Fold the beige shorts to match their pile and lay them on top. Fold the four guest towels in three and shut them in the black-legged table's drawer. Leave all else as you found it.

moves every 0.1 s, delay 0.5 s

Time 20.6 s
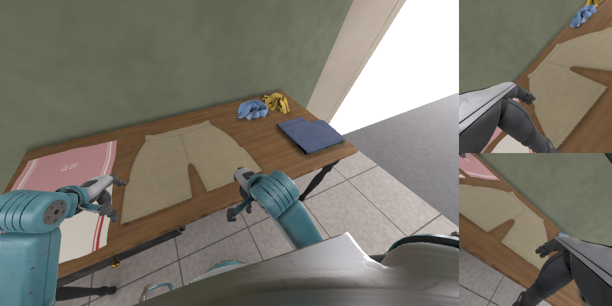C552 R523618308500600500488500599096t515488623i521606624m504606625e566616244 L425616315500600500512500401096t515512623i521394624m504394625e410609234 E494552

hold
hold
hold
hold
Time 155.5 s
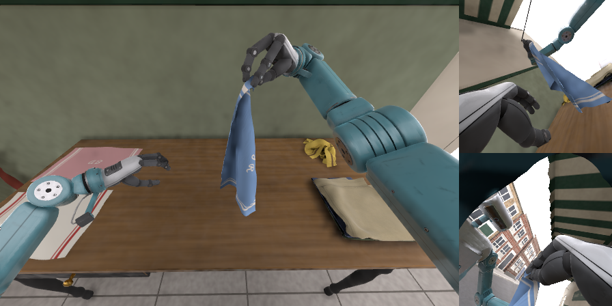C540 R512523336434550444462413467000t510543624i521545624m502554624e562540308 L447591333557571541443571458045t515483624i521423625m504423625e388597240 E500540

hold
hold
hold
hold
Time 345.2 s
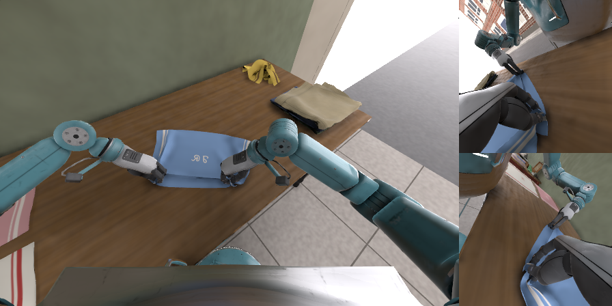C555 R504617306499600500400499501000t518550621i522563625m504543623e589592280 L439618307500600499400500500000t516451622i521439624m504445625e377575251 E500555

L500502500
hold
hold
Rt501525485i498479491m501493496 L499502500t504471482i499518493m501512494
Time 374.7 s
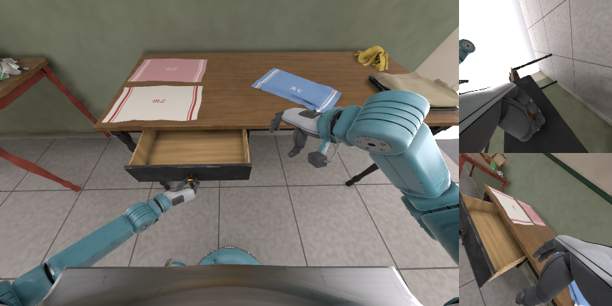C555 R537585322493599514459484590072t515503624i521591626m504590625e608582274 L459650321502541591400499503000t509460621i520461619m508448624e393598229 E500555

L498507489496500502500
L498507489
L498506490
L498506490497500501500
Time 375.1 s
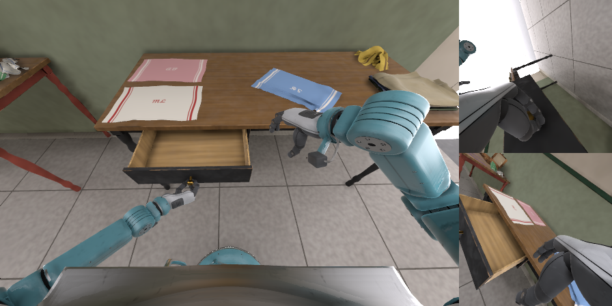C555 R537585322493599514459484590072t515503624i521591626m504590625e608582274 L460650318502542591400499502000t509460621i520461619m508448624e393598226 E500555

L498506489
L498506490
hold
hold
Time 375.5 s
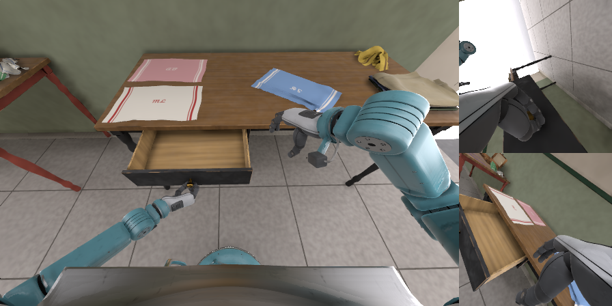C555 R537585322493599514459484590072t515503624i521591626m504590625e608582274 L460650316501543590400499502000t509460621i520461619m508448624e393598224 E500555

hold
L498506495
L498506493
L498506491
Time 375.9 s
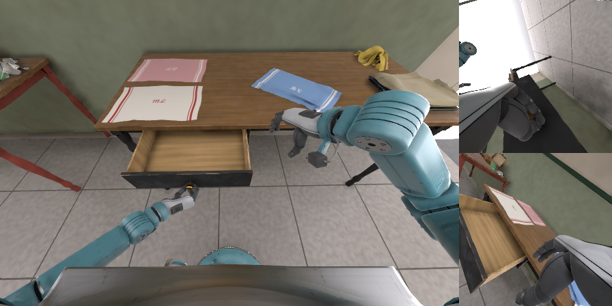C555 R537585322493599514459484590072t515503624i521591626m504590625e608582274 L460650314501543590400499502000t509460621i520461619m508448624e393597222 E500555

L498506489
L498506489
L498506489497500501500
L499506490
L499506490497500501500
L499506490
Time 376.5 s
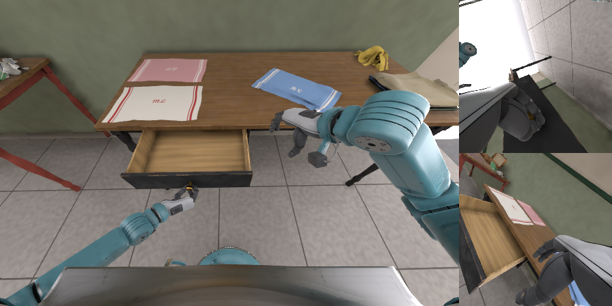C555 R537585322493599514459484590072t515503624i521591626m504590625e608582274 L460650312501543590400499502000t509460621i520461619m508448624e394597220 E500555

L498506489
L499506489
L499506489
L499505490
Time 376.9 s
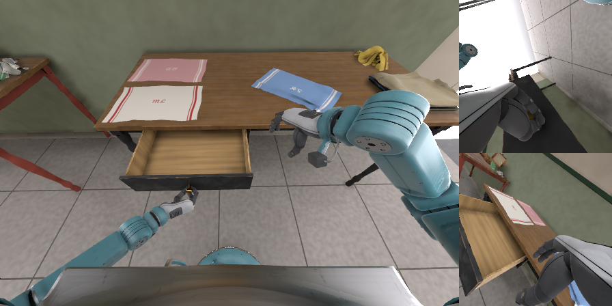C555 R537585322493599514459484590072t515503624i521591626m504590625e608582274 L460650310501544590400499501000t509460621i520461619m508448624e394597218 E500555

L499505489
L499505490
L499505490
L499505490
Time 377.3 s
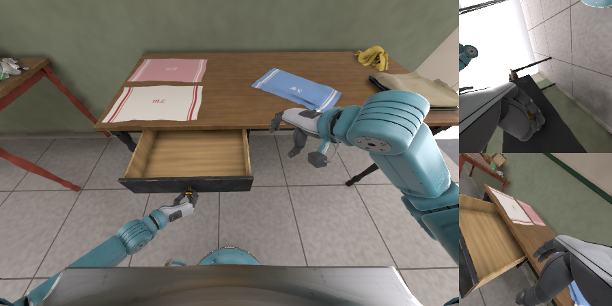C555 R537585322493599514459484590072t515503624i521591626m504590625e608582274 L460651307500544590400499501000t509460621i520461619m508448624e394596215 E500555

L499505489
L499505489
L499505489
L499505490
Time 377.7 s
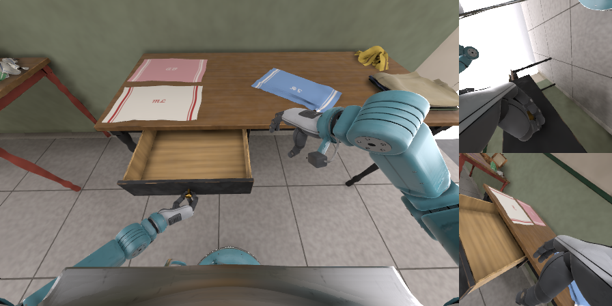C555 R537585322493599514459484590072t515503624i521591626m504590625e608582274 L460650305500544590400499501000t509460621i520461619m508448624e394596213 E500555

L499505490
L499505490
L499505489
L499505489
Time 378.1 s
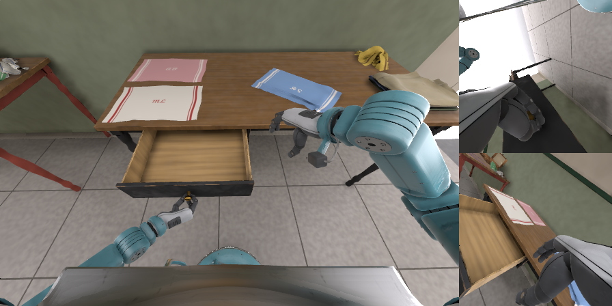C555 R537585322493599514459484590072t515503624i521591626m504590625e608582274 L460650302500544590400499501000t509460621i520461619m508448624e394595211 E500555

L499505488497500501500
L500500500500500500500
L500500500
hold
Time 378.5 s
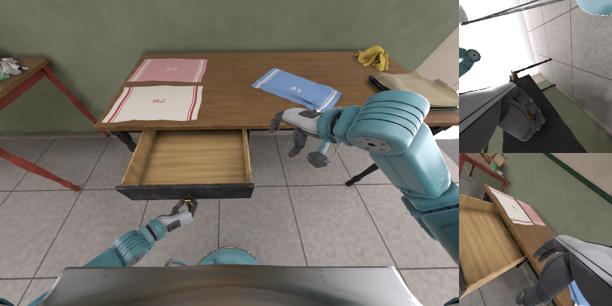C555 R537585322493599514459484590072t515503624i521591626m504590625e608582274 L460650300500544590400499501000t509460621i520461619m508447624e395595209 E500555

hold
hold
Lt509475489i499508496
Lt504489496i499503498m498506498
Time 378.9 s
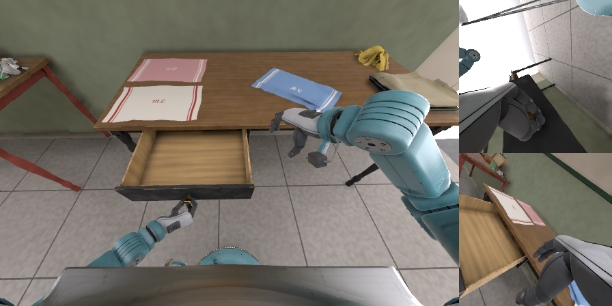C555 R537585322493599514459484590072t515503624i521591626m504590625e608582274 L460650300500544590400499500000t509460621i520461619m508447624e395595209 E500555

Lt500501500i500500499m500500501
Li500499500m501499500
Lt500501500i500498501m501498500
Lt501502500i500497501m501498500
Lt502505501i501491502m500495500
Lt504512502i502479504m498488500
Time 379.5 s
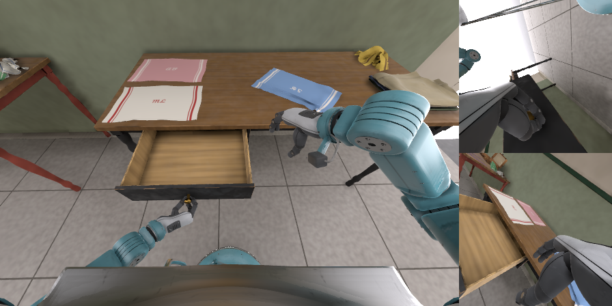C555 R537585322493599514459484590072t515503624i521591626m504590625e608582274 L460650300500544590400499500000t508461621i521461619m508447624e395595209 E500555

Lt505517502i501465504m496485499
Lt504520502i500464502m497480500
Lt503514501i498475501m497486500
Lt502508501i499492501m498492501
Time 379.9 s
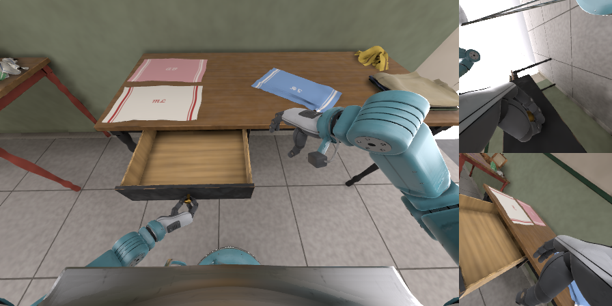C555 R537585322493599514459484590072t515503624i521591626m504590625e608582274 L460651300500544590400498501000t508464621i521458620m509442625e395595209 E500555

Li500501501
Li500504501
hold
hold
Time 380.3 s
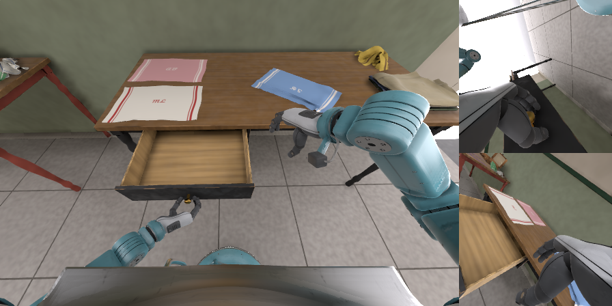C555 R537585322493599514459484590072t515503624i521591626m504590625e608582274 L460650300500544590400499501049t513484624i521418624m506422625e395595209 E500555

hold
hold
Lm499499500
hold
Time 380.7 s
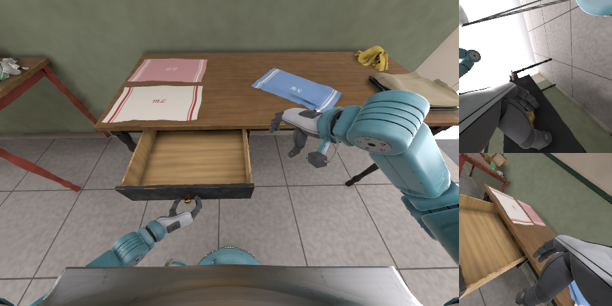C555 R537585322493599514459484590072t515503624i521591626m504590625e608582274 L460650300500544590400499501052t515487625i521420625m504420625e395595209 E500555

hold
hold
Lm500499501
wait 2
L500498494m500498500
L500496487
L501496483m500500499
L501495483m500501500
L500495483
L500496484
L500497490
